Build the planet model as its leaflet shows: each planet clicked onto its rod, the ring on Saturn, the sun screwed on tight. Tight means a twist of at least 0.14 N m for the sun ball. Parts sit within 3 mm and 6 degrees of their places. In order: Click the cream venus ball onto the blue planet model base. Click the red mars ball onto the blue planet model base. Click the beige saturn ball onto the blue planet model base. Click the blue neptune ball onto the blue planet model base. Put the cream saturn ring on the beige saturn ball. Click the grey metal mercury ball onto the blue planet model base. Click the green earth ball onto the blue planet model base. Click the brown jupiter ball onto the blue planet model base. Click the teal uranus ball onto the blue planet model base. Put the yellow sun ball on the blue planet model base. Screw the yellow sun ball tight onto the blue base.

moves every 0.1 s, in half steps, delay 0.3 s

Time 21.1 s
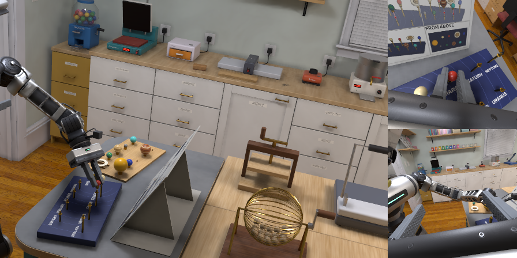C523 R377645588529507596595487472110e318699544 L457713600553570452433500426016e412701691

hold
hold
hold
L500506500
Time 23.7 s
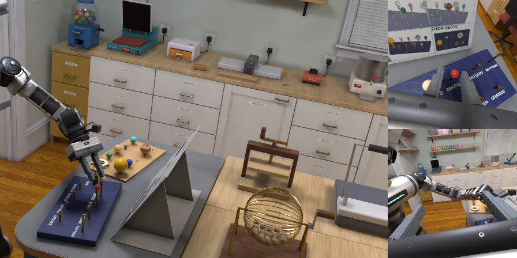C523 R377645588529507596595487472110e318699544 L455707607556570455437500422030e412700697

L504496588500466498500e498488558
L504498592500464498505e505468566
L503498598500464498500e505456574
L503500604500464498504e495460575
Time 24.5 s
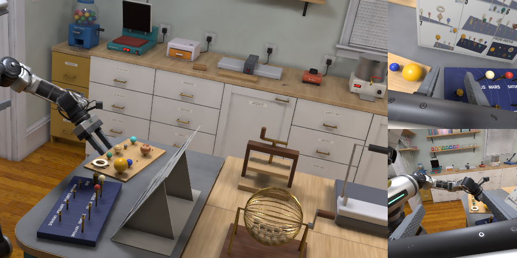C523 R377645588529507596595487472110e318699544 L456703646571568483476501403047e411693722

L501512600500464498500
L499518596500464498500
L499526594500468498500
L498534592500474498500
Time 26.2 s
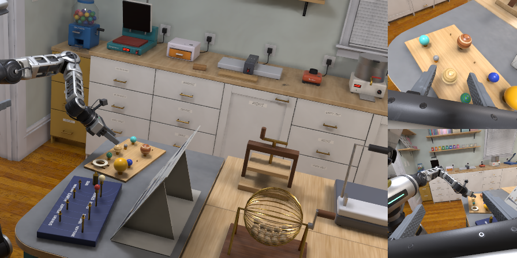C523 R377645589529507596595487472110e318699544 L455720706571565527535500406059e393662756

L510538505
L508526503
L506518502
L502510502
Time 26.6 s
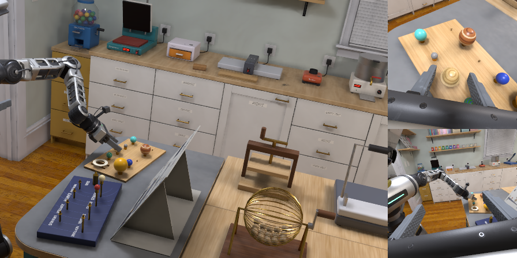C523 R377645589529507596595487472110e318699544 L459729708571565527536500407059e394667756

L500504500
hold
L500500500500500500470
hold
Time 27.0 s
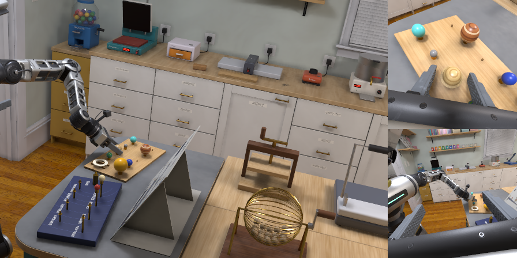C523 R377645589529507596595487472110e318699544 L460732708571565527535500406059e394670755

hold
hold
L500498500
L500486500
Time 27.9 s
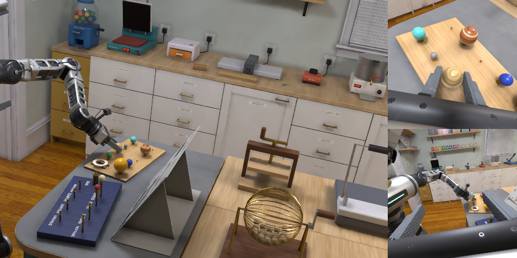C523 R377645589529507596595487472110e318699544 L460729708571565527535500406039e394668755

L479432435502516500500
L482444419502516500500
L488462413500522500500
L492478410500528500500e529550462
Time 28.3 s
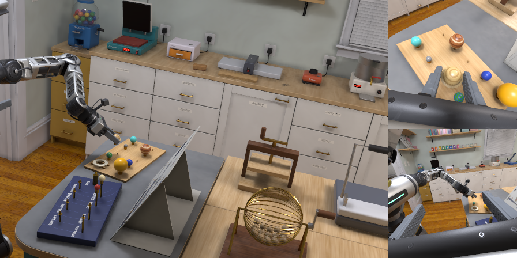C523 R377645589529507596595487472110e318699544 L457717701573565522529500404039e394664756

L491486406500534500500e527546458
L493490398498536500500e527550450
L493496394498534498500e528550440
L492498390500534498500
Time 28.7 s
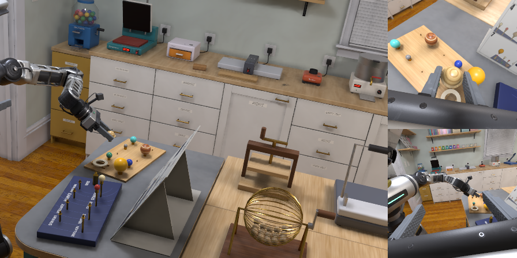C523 R377645589529507596595487472110e318699544 L453707680576565508509501400039e401680746

L494500388500534500500
L494500388498532500500
L492500390498532500500
L490500390500534500500
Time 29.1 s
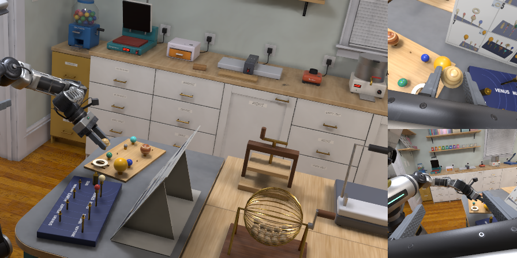C523 R377645589529507596595487472110e318699544 L452706660576565490486501401039e406688735

L492500388500534500500
L494500388498534500500
L494500392498534500500
L495502394498534500500
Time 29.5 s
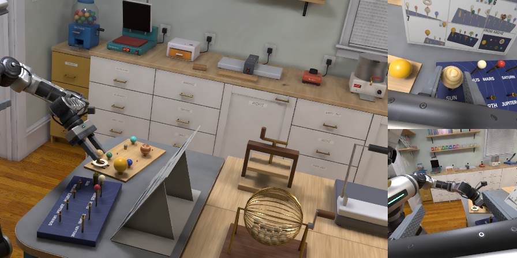C523 R377645589529507596595487472110e318699544 L450706632569565469459501409039e413695715

L499504396498530500500
L503504398500524500500
L507504399500518500500
L510506407498514500500
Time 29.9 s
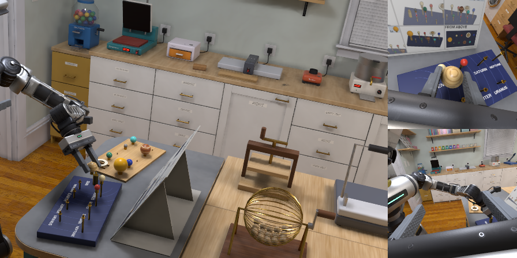C523 R377645589529507596595487472110e318699544 L450706611561565454440500420039e414696703

L511506427498510500500
L511504451498508500500
L506504477
hold
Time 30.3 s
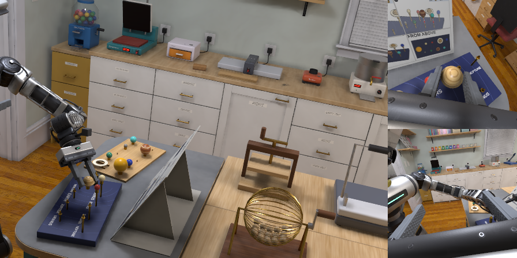C523 R377645588529507596595487472110e318699544 L451708588553565445428500431039e415695686

hold
hold
L500500500
hold
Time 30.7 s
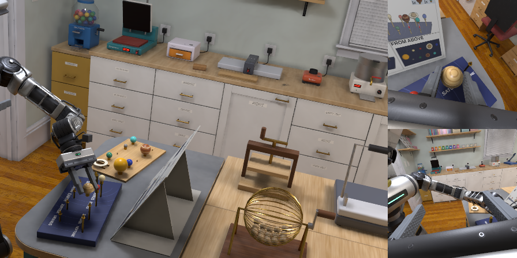C523 R377645588529507596595487472110e318699544 L452708582551564443426500433039e415694681

L506504494
L515512485
L517516485
L509518491
L502516498
L500514500
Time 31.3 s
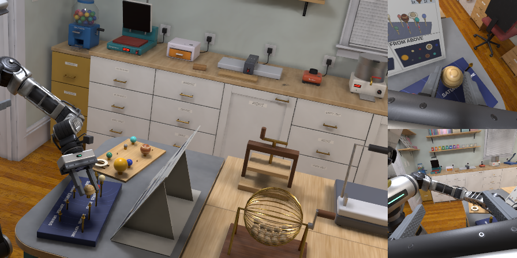C523 R377645589529507596595487472110e318699544 L454709580551565443426500433039e414693680

L500510500
hold
hold
hold
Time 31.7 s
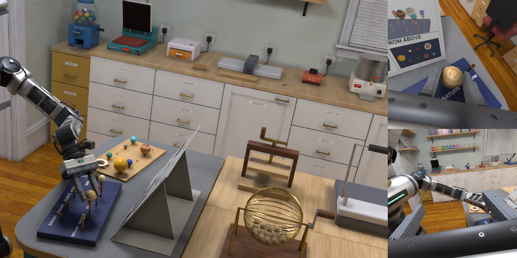C523 R377645589529507596595487472110e318699544 L455713579551564443426500433039e414694679

L500506500
L500512500
L500516500
L500518500
L500524500502500502500
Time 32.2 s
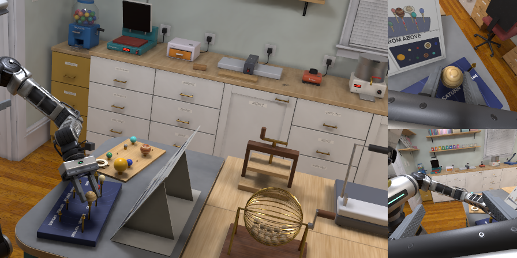C523 R377645588529507596595487472110e318699544 L455714579551564443426500433039e413695679

L500526500
L500528500
hold
hold
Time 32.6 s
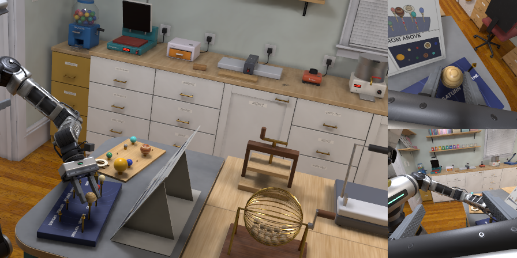C523 R376645589529507596595487472110e318699544 L455714579552563442426500433039e413695679

L500512500
L500502500504500504514
L500498500
hold
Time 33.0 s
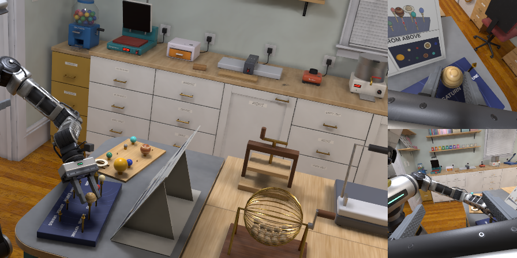C523 R376645589529507596595487472110e318699544 L455715579552563442426500433039e413696679

hold
L500496502
L496482506
L493468511
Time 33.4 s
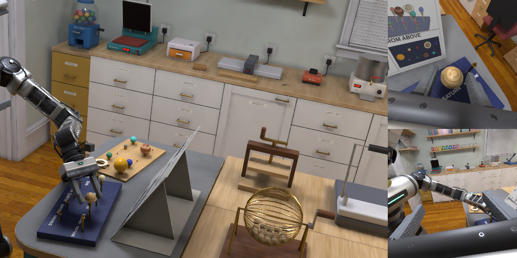C523 R377645588529507596595487472110e318699544 L455714579551565443426501433053e413695679

L493460521
L498460532500498500500
L506464556
L513470577500496502500
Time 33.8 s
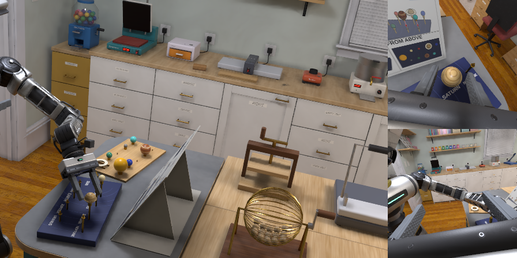C523 R377645588529507596595487472110e318699544 L454711580551565443426500433053e414694680

L517480593500496502500
L519488599500494500496
L519494603502494500500
L519498605502494502500e495486595
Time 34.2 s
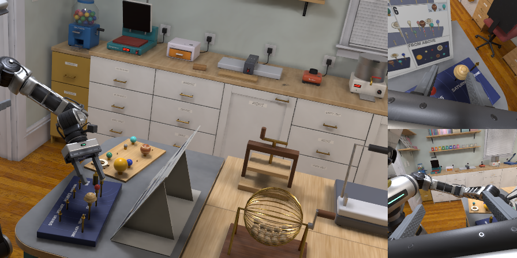C523 R377645588529507596595487472110e318699544 L455703592552565444427500432053e417692689

L519500605500492502500e489480597
L519500603500492500496
L517500603502494500500
L519502603502494502500
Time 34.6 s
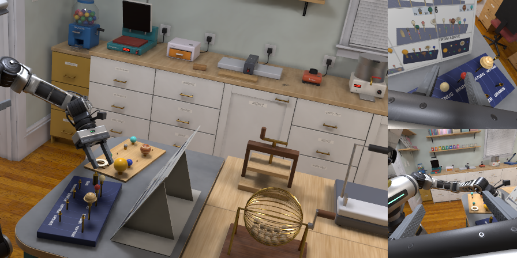C523 R377645588529507596595487472110e318699544 L459701614554565447430500429049e416690710

L519504603500494502500
L519508603500494500495
L519516601502492500500
L519524599502492502500
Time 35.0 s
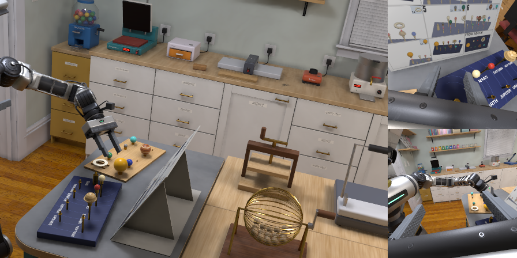C523 R377645588529507596595487472110e318699544 L463701640557566450434500425045e408683736

L517536597500494502500
L517544593
L514554583500498500500
L513560571
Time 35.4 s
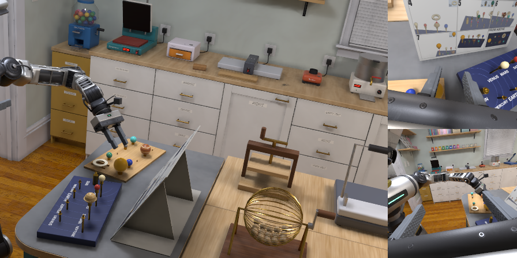C523 R377645588529507596595487472110e318699544 L467705663559566454438500421040e398669752

L510554553502498500500
L507540536
L503522518
hold
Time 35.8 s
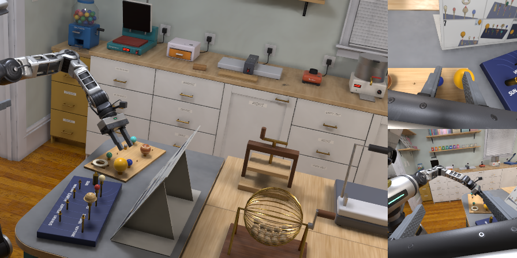C523 R377645588529507596595487472110e318699544 L470715678560566454439500420040e393659757

hold
hold
L506526494
L513550489
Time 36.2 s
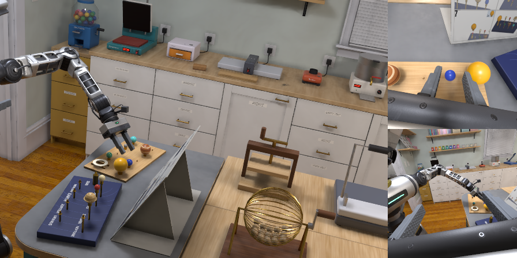C523 R377645588529507596595487472110e318699544 L471721684560566455440501420040e392658757

L513552489
L511538491
L508526493
L506518496
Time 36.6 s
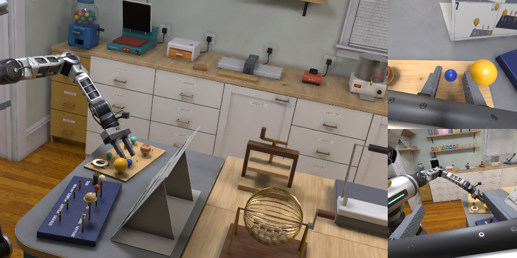C523 R377645589529507596595487472110e318699544 L473729682560567455440500420040e394666755

L502510500
hold
hold
L500500500500500500475
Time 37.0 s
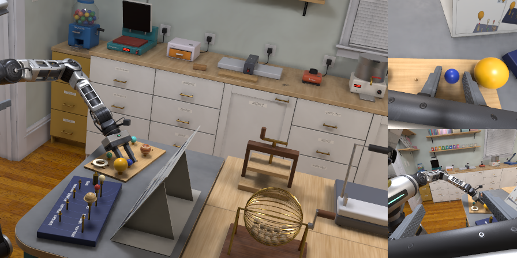C523 R377645588529507596595487472110e318699544 L474733681560567456440501420040e395670754

hold
hold
hold
L500496498
